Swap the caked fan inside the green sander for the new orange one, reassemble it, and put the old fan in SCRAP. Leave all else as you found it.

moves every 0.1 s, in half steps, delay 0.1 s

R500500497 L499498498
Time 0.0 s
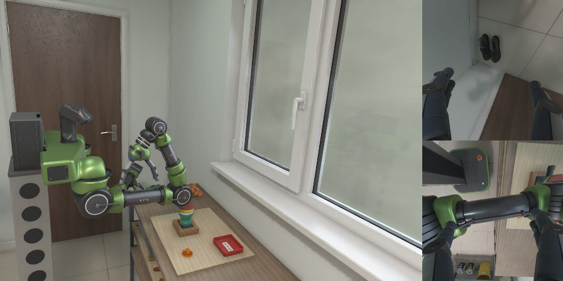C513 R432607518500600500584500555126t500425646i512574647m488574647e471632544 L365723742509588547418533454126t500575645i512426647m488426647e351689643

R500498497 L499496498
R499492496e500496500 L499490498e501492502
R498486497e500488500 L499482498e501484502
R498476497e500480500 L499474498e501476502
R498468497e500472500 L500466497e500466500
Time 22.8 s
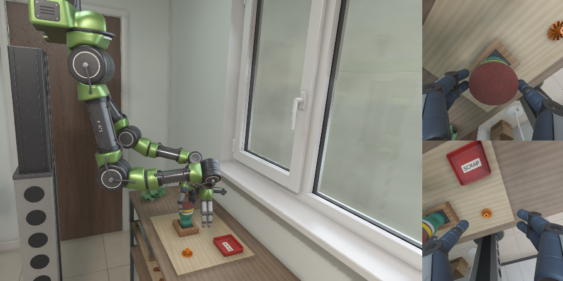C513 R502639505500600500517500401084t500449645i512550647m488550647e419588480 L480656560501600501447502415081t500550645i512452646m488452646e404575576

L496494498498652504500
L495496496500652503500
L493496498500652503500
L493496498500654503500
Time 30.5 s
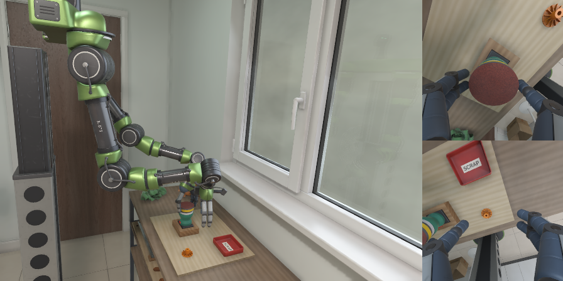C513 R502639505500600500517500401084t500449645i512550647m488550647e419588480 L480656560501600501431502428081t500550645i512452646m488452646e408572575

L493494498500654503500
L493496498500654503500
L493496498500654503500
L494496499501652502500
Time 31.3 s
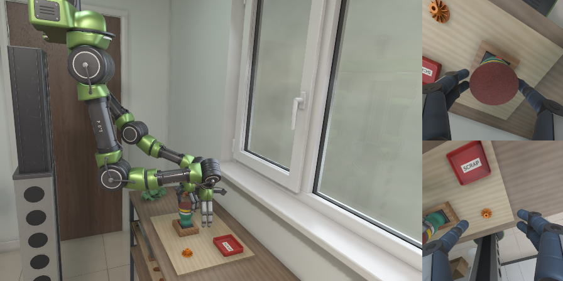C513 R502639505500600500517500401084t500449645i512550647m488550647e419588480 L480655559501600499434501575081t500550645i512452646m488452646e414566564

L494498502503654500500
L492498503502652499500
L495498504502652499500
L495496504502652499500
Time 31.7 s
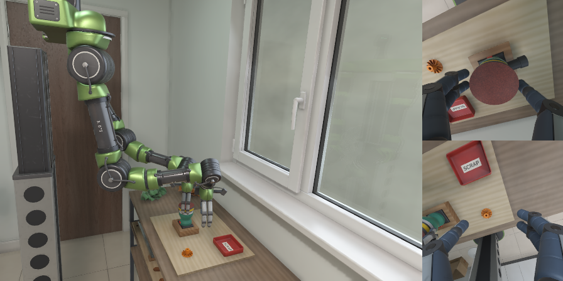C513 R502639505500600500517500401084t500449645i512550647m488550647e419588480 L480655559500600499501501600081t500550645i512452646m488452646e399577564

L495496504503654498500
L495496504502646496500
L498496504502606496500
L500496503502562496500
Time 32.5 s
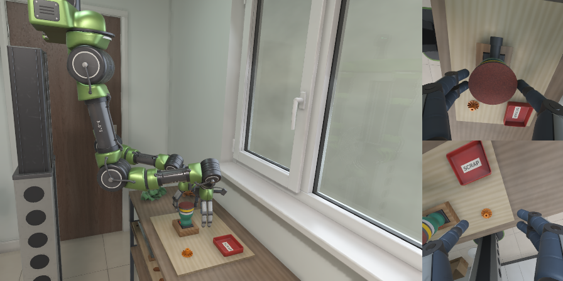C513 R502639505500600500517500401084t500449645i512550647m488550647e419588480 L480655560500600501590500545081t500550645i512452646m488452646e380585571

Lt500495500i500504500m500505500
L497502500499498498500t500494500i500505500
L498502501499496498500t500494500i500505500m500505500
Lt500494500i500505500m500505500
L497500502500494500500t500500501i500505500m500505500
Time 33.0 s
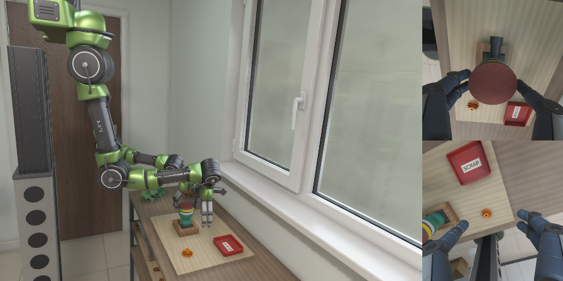C513 R502639505500600500517500401084t500449645i512550647m488550647e419588480 L480655560500600500589500545072t500545645i512456646m488456646e380585571

L496498501500492500500i500505500m500501500
L496498501500484500500t500493500m500504500
L497498500500470500500t500485498i500507499m500509499
L498500501498434501500t500479497i500511499m500513499
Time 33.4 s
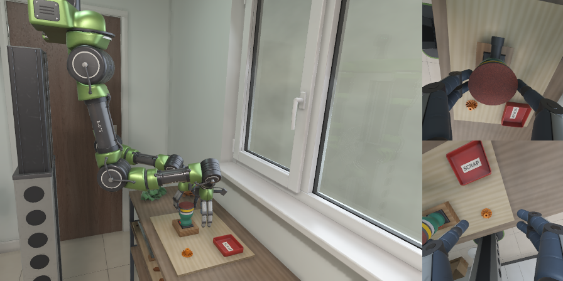C513 R502639505500600500517500401084t500449645i512550647m488550647e419588480 L480655560500600500588500548071t500546646i512458647m488457646e381585570

L497498500498396501500t500481497i500512499m500513499
L497498500500368500500i500513499m500515499
L499496498503354500500t500482498
L499496498503348500500
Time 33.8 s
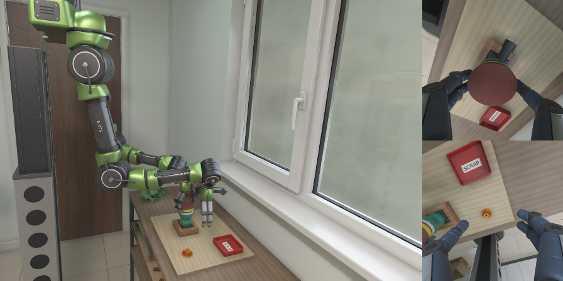C513 R502639505500600500517500401084t500449645i512550647m488550647e419588480 L480656560500600499557501582067t500543645i512459646m488458646e387583568

L497496500503346500500
L498496501503346500500
L498496501501346502500
L498496501501346502500
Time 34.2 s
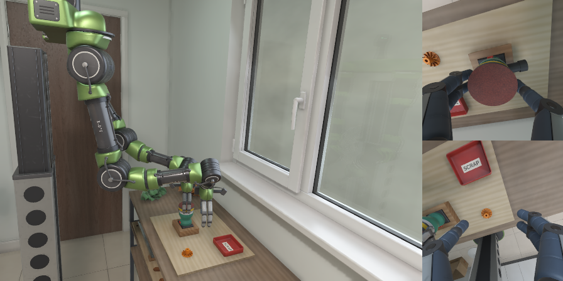C513 R502639505500600500517500401084t500449645i512550647m488550647e419588480 L480656560501600499479501598067t500543645i512459646m488459647e402575564

L498496501500346503500
L497496502500346503500
L497496502500346503500
L497496502500346503500
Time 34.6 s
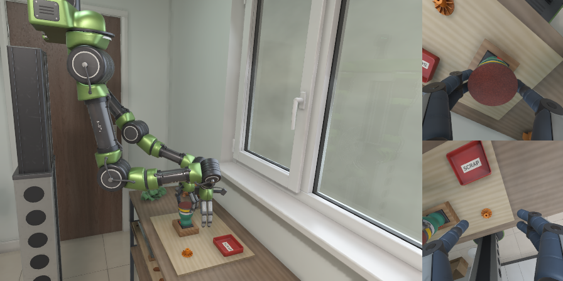C513 R502639505500600500517500401084t500449645i512550647m488550647e419588480 L480656559502600500414501550067t500543645i512460647m488459647e416565565

L497496502500346503500
L497496502497346502500
L497496502496346501500
L497496502497346500500
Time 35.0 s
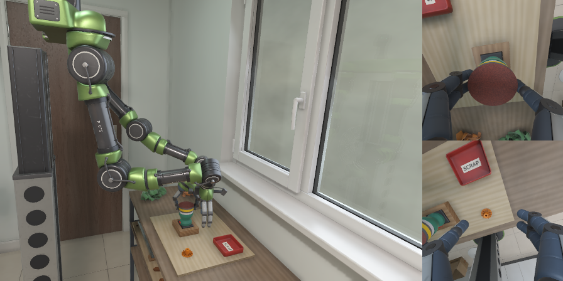C513 R502639505500600500517500401084t500449645i512550647m488550647e419588480 L480655559501600502404501470067t500543645i512460647m488459647e417564571

L497496502497346500500
L496496501497346500500
L496496501496346498500
L496496501496344498500
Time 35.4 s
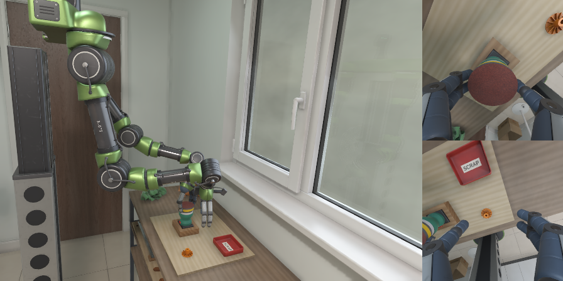C513 R502639505500600500517500401084t500449645i512550647m488550647e419588480 L480655560500600502457502410067t500543645i512460647m488459647e404575576

L496496501496344498500
L496498501498344497500
L496496501498354497500
L496496498498392497500
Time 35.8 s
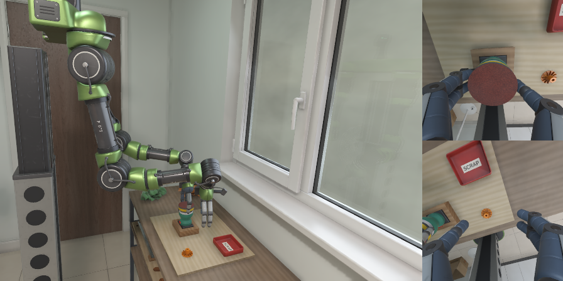C513 R502639505500600500517500401084t500449645i512550647m488550647e419588480 L480655560499600501528502404067t500543645i512460647m488459647e389583576

hold
L497496500499472496500
hold
hold
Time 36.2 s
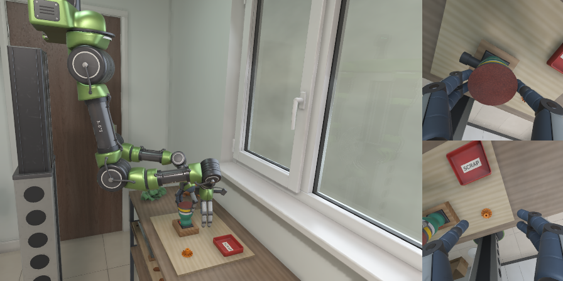C513 R502639505500600500517500401084t500449645i512550647m488550647e419588480 L480655560499600500575501434067t500543645i512460647m488459647e381585575

hold
Lt500486498i500509499m500510499
L498496501500502500500t500495500i500503500m500503500
L498496501500504500500t500501500i500499500m500499500
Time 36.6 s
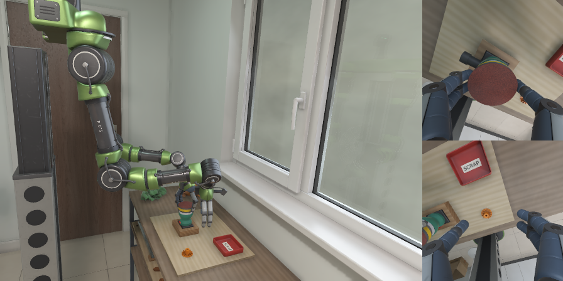C513 R502639505500600500517500401084t500449645i512550647m488550647e419588480 L480655560500600500576500435067t500543645i512459647m488459647e381585575

L498496501500508500500t500502500i500498500m500498500
L497496500499516498500t500503500i500497500m500497500
L497496500499530498500t500504500i500496500m500496500
L496498501500566500500t500505500i500494500m500495500
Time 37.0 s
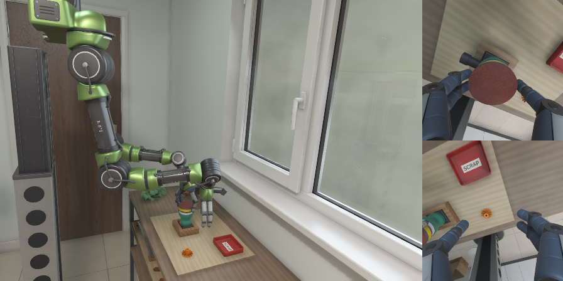C513 R502639505500600500517500401084t500449645i512550647m488550647e419588480 L480655560500600500573500431073t500546645i512457647m488456647e381585575

L498500501500604500500t500503500
L498500501500632500500t500501500i500497500
L500498500497646500500
L500496500497652500500
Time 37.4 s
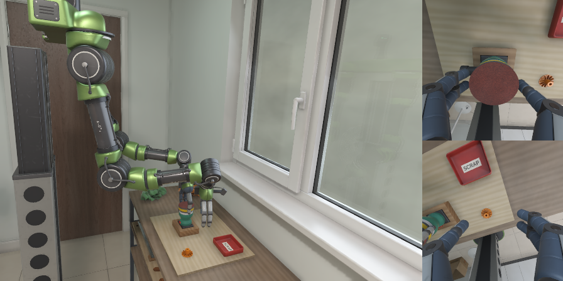C513 R502639505500600500517500401084t500449645i512550647m488550647e419588480 L479655560499600502527502404081t500550645i512452647m488452647e388583576

L500496497497652500500
L498496497497652502500
L498494497497652502500
L496494498498654504500
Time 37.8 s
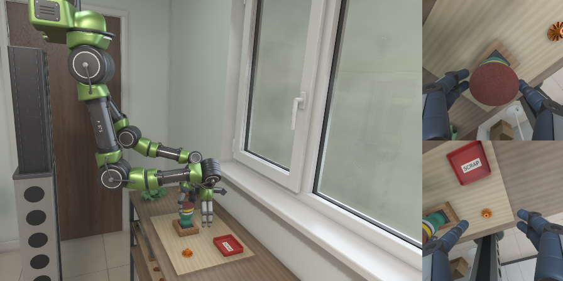C513 R502639505500600500517500401084t500449645i512550647m488550647e419588480 L480655560501600501447502415081t500550645i512452647m488452647e404575576

L496494498500654503500
L495496496500654503500
L493496498500652503500
L494496499500652503500
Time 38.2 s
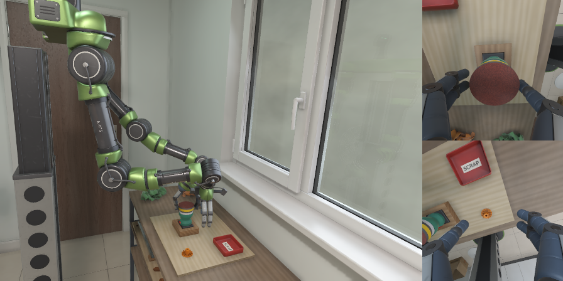C513 R502639505500600500517500401084t500449645i512550647m488550647e419588480 L480655560501600501402501482081t500550645i512452647m488452647e417564571

L493496500501652502500
L494496499501654502500
L493496500501654502500
L494496502501654502500
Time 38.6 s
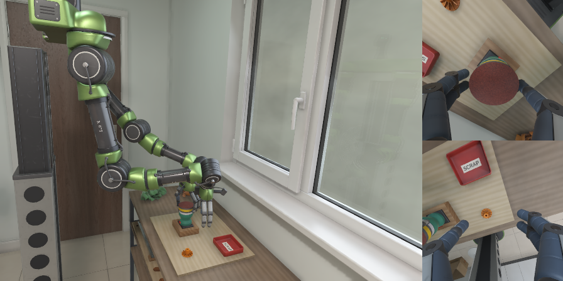C513 R502639505500600500517500401084t500449645i512550647m488550647e419588480 L480655559501600499414501552081t500550645i512452647m488452647e416564565

L494496502503652500500
L494496502503652500500
L495498504502652499500
L495498504502654499500
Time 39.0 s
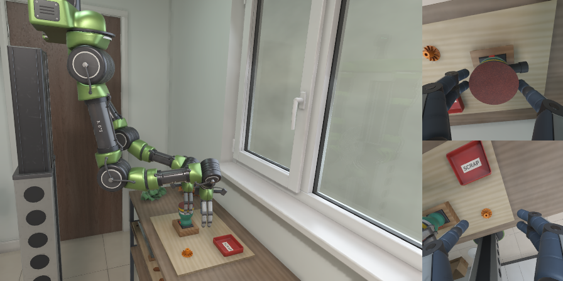C513 R502639505500600500517500401084t500449645i512550647m488550647e419588480 L480655559500600499480501598081t500550645i512452647m488452647e403574564

L494498505502654499500
L495496504503654498500
L495496504502646496500
L498496504502606496500
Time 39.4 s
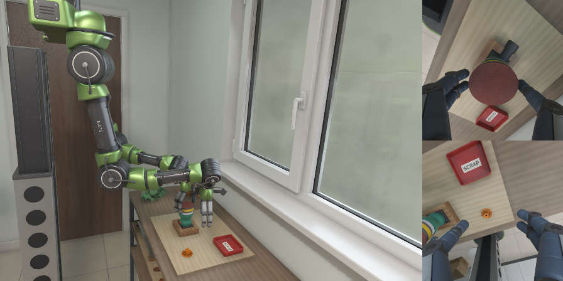C513 R502639505500600500517500401084t500449645i512550647m488550647e419588480 L480655559498600499568502574081t500550645i512452647m488452647e388583568

hold
L500498503500526497500
hold
hold
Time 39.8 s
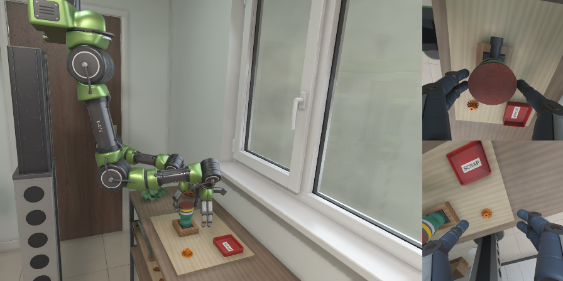C513 R502639505500600500517500401084t500449645i512550647m488550647e419588480 L480655560500600500589500545081t500550645i512452647m488452647e381585571

hold
hold
Lt500495500i500504500m500504500
L494500499500498500500m500505500
L496500498500496500500t500495500i500505500
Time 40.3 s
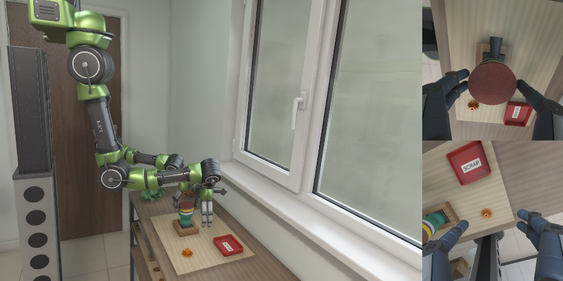C513 R502639505500600500517500401084t500449645i512550647m488550647e419588480 L480655560500600500590500544078t500548645i512453647m488453647e380585571

Lt500495500i500505500m500505500
L497498500500494500500t500499500i500505500m500505500
L496498501500492500500i500505500m500505500
L497498502500484500500t500499500i500501500m500501500
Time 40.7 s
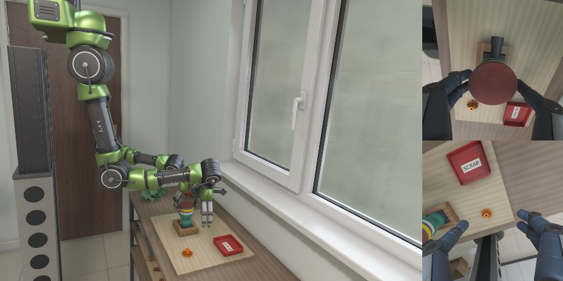C513 R502639505500600500517500401084t500449645i512550647m488550647e419588480 L480655559500600500588500547071t500546645i512458647m488458647e381585571

L498498501500470500500t500491500i500504500m500504500
L498498501500434500500t500484499i500508499m500509499
L498498501500396500500t500480497i500512498m500513498
L497498500500368500500
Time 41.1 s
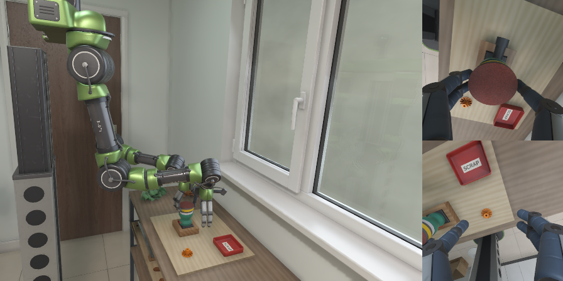C513 R502639505500600500517500401084t500449645i512550647m488550647e419588480 L480655560500600499576501565068t500544645i512459647m488458647e383585570

L497498500502354499500t500481497i500513498m500514498
L497496500503350500500t500482498
L498496501503348500500
L498496501503346500500i500513499
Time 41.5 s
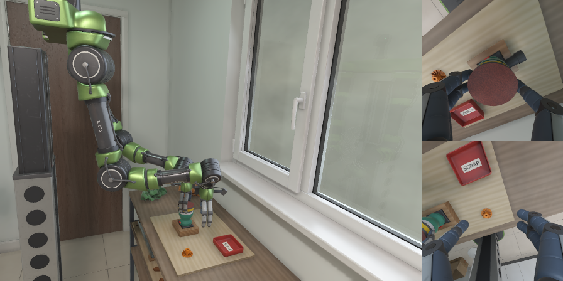C513 R502639505500600500517500401084t500449645i512550647m488550647e419588480 L480655559500600499510501600067t500543645i512460646m488459646e394579565

L498496501501346502500
L498496501501346502500
L497496502500348503500
L497496502500346503500
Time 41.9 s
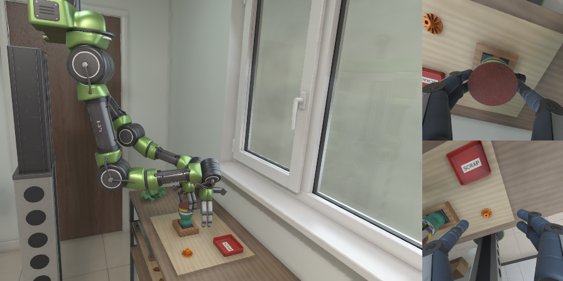C513 R502639505500600500517500401084t500449645i512550647m488550647e419588480 L480655559502600500433501574067t500544645i512460646m488459646e410569564

L497496502500346503500
L496496501500346503500
L496496501498346501500
L496496501498346501500
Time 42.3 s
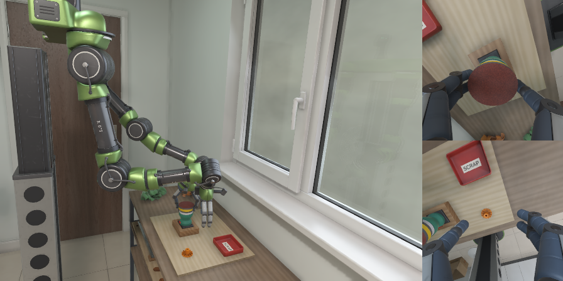C513 R502639505500600500517500401084t500449645i512550647m488550647e419588480 L480655560501600501400501501067t500543645i512460646m488459646e419563568

L496496501496346501500
L496496501496346501500
L496496501496346498500
L496496501496346498500
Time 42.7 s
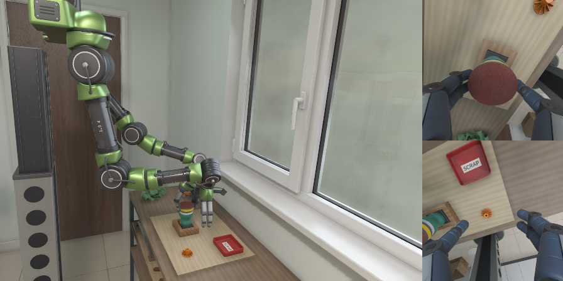C513 R502639505500600500517500401084t500449645i512550647m488550647e419588480 L480655560500600502432501427067t500543645i512459647m488459646e411570574

L496496501496344498500
L497496500496344498500
L497496500496344498500
L497496500498346497500
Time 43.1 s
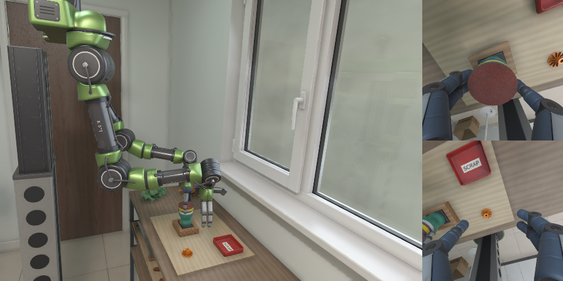C513 R502639505500600500517500401084t500449645i512550647m488550647e419588480 L480655560499600502508502400067t500543645i512460647m488459646e396579577

L497494500498354497500
L497488500498392494500
L497480500498436494500
L497474500
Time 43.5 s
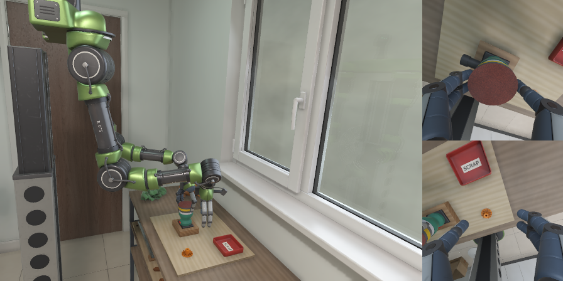C513 R502639505500600500517500401084t500449645i512550647m488550647e419588480 L479654560498600500571502430067t500543645i512460647m488459646e383585576

L498470501
L498476501
hold
hold
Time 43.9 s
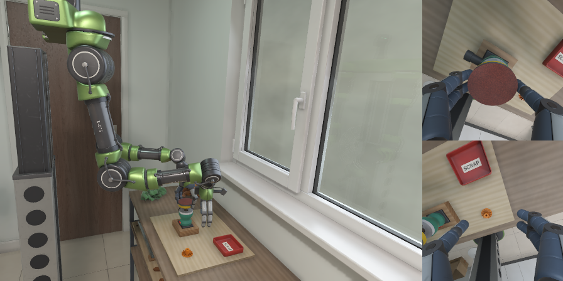C513 R502639505500600500517500401084t500449645i512550647m488550647e419588480 L479651560500600500577500436067t500543645i512459647m488459646e380586575

hold
hold
L493488510
L485478527
L473478551
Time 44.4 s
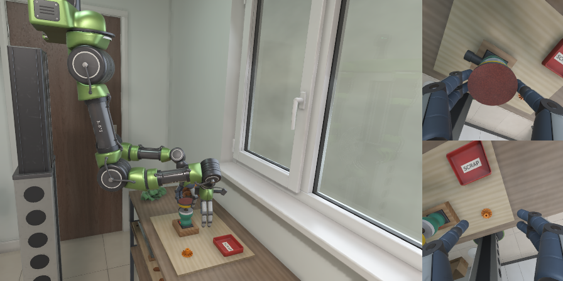C513 R502639505500600500517500401084t500449645i512550647m488550647e419588480 L479650560500600500577500436067t500543645i512459647m488459646e380586575

R496498505 L462482572
R488502524 L450490593
R478506547 L443494606
R467510575 L437498616
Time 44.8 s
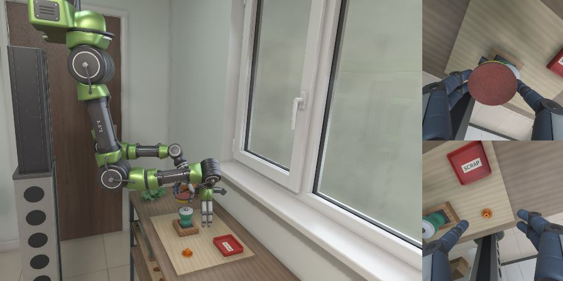C513 R502639506500600500517500401084t500449645i512550647m488550647e419588480 L475647569500600500577500436067t500543645i512459647m488459646e374587578

R459512594 L435498620
R452516609 L436498621
R448516617 L438498620
R448518623 L442498612
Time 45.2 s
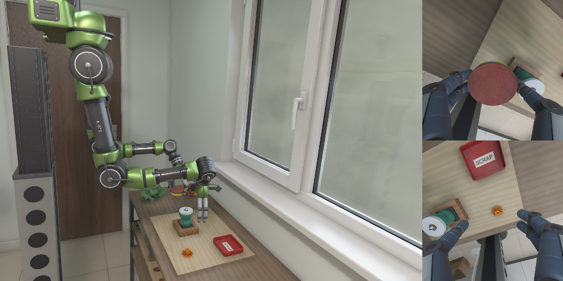C513 R497641519500600499517499401084t500449645i512550647m488550647e416589481 L465647588500600500577500436067t500543645i512459647m488459646e367589580

R446518624 L448498600
R448518623 L455500582
R448518620 L464498565
R451516610 L476498541
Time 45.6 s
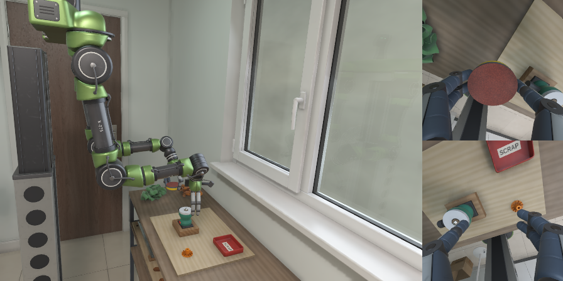C513 R489644538500600499517499401084t500449645i512550647m488550647e414589484 L457647605500600500577500436067t500543645i512459647m488459646e364589581

R455514600
R465510582
R471508565
R482506542
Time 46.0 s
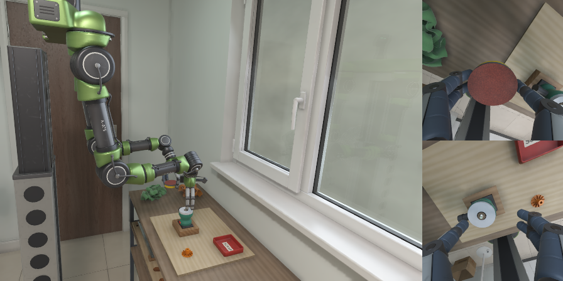C513 R483646553500600499517499401084t500449645i512550647m488550647e415588487 L454647610500600500577500436067t500543645i512459647m488459646e363589582

hold
hold
hold
R497498500
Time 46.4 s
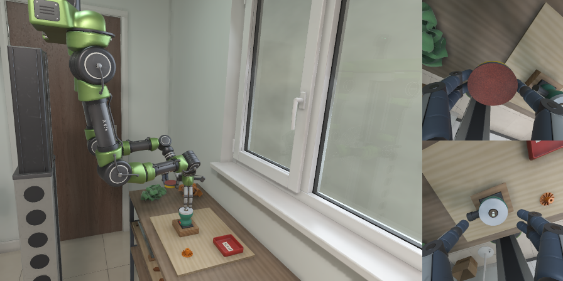C513 R480648560500600499517499401084t500449645i512550647m488550647e416588489 L454647610500600500577500436067t500543645i512459647m488459646e363589582

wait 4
R499498496 L500500497
hold
hold
L499498498
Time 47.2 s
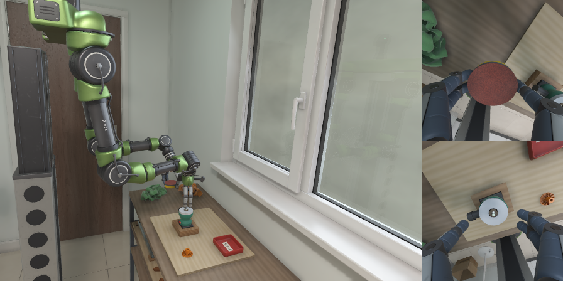C513 R480647560500600500517500401084t500449645i512550647m488550647e416588488 L454647610500600500577500436067t500543645i512459647m488459646e363589582

hold
hold
R497514500
R497530500
R497546500
